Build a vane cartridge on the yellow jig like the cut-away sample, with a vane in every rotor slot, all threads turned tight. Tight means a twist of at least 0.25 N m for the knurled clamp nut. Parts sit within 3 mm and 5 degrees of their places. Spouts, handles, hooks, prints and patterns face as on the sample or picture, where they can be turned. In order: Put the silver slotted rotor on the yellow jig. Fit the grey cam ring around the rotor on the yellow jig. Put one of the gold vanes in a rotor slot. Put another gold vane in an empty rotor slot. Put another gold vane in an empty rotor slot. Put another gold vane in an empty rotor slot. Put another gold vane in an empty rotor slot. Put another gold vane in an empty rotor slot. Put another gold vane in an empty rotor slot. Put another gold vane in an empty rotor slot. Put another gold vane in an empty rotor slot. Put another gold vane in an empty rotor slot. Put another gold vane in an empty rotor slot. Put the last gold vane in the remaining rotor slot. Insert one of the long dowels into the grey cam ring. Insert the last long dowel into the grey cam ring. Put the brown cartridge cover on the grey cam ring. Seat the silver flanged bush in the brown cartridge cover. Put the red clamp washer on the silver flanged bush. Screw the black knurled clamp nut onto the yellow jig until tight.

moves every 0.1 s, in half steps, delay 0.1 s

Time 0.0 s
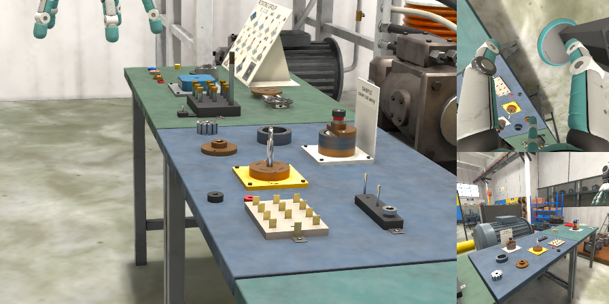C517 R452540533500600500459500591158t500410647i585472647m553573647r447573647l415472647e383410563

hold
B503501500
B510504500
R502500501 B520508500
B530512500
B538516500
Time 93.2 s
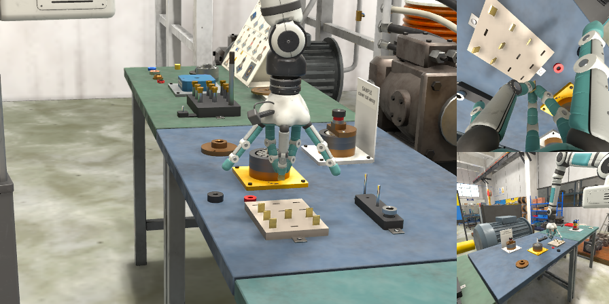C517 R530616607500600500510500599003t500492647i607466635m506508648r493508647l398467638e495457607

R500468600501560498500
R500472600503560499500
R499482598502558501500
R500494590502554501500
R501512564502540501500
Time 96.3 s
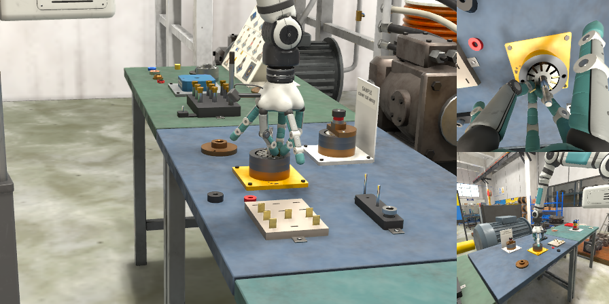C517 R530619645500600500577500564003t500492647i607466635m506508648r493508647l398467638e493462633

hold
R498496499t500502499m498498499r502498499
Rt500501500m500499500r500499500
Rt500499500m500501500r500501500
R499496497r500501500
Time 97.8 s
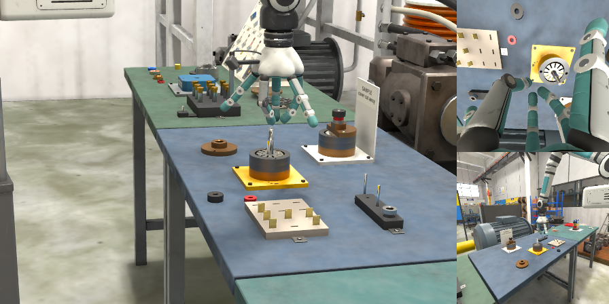C517 R527598631501600500556500583017t500484646i609465633m510513646r490513646l388463630e485443622

R479522393500440500500
R478534395498442499500l499500499
R480548402498444499500l498499498
R480560411498448499500l498499498
R484576426498458499500l496499496
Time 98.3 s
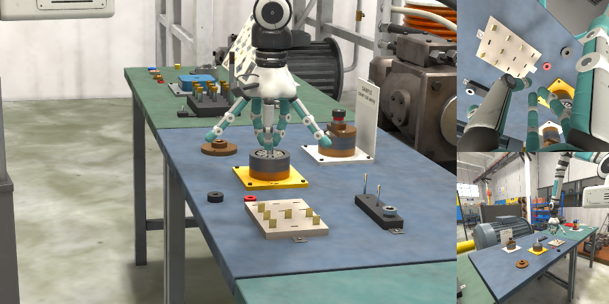C517 R522605602500600501504499600017t500484646i611464631m510513646r490513646l390464632e488446603

R488586442498466499500
R491582466500478500500
R494568484500490500500
R496544494
R498522499498500499500
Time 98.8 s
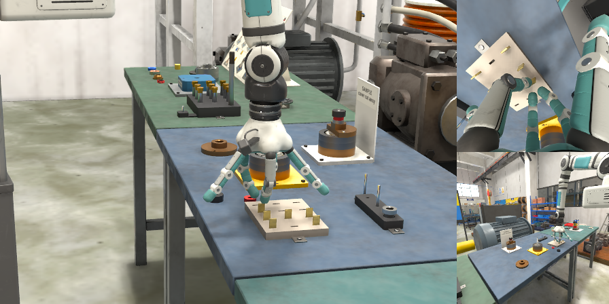C517 R519627589500600501477499597017t500484646i611464631m510513646r490513646l389464631e497465592

hold
hold
hold
hold
hold
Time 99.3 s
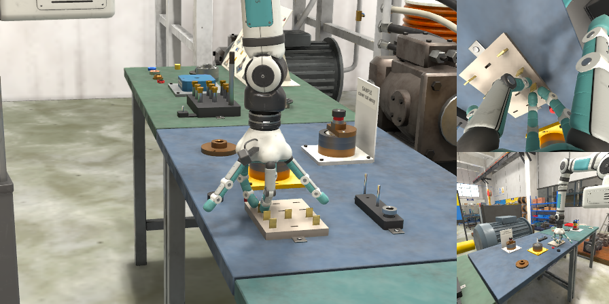C517 R519630589500600500477500597017t500484646i611464631m510513646r490513646l389464631e498467592

R497498503
hold
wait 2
Rt500503500m498498500r502498500l498499498
Rt500504500m497496500r503496500
Rt500504500
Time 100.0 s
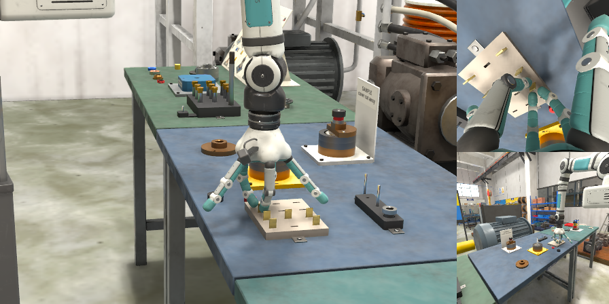C517 R519630589500600500477500597016t500484646i611464631m510513647r490513646l389464631e498467593

Rt500504500m497496500r503496500
Rt500504500m497496500r503496500
Rt500504500i501499498m496496500r503496500
Rt500505500m495495501r504495501
Rt500501499m495495501r505495501
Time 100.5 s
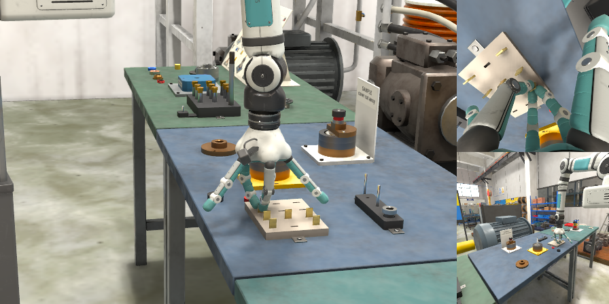C517 R519630589500600500477500597004t500490647i611464631m507508648r493508648l389464631e498467593

Rt500503497i501500499m497497496r504497496l501500500
R498500499i500501500l502501502
R498498499m497498495r503498495l502501502
R498494499t500502499i499500500l501500501
R498486499l501500501
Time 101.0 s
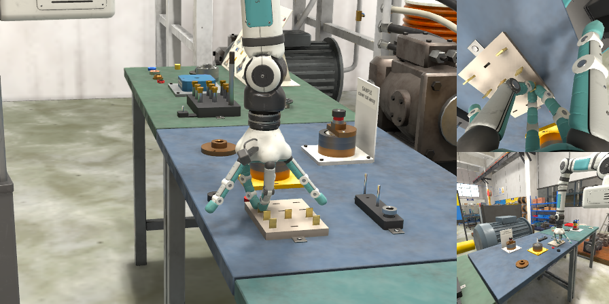C517 R519630589500600500477500597003t500492646i606466635m507507647r494507647l392465634e498467593

R498476499
R498470499
R497470501i504499497
R497474501
R500484500
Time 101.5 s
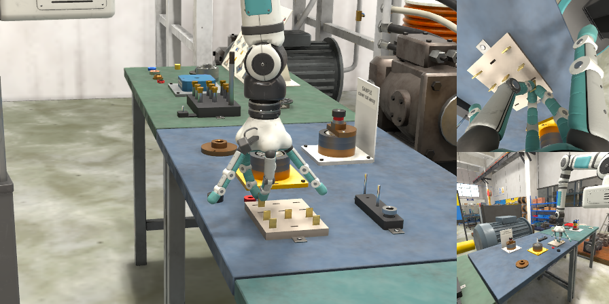C517 R519624589500600500477500597003t500491646i603466638m507507647r493507647l393465634e496462593

R498492499
hold
R498498499
hold
hold
R498496504500504500500
